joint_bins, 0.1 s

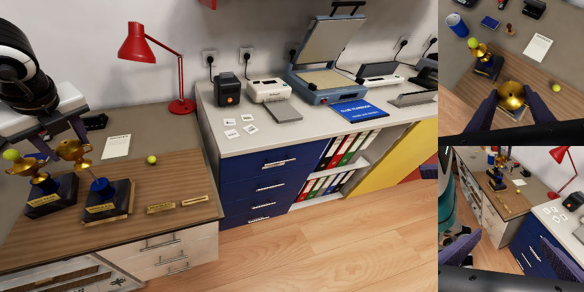R joints -24 58 71 137 -53 95 -33, 272 -277 1078, 38 67 -64, 92 -37 15, 128. L joints 111 68 -97 120 -102 104 106, 435 392 999, 23 37 -90, 85 -53 0, 57. Torso joints 324. Base. Camera 152 6 1298, 72 5 -69, 7 -100 0

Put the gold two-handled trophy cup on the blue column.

128 128 128 128 128 128 128 255 127 128 127 128 127 127 128 94 128 128 128 128
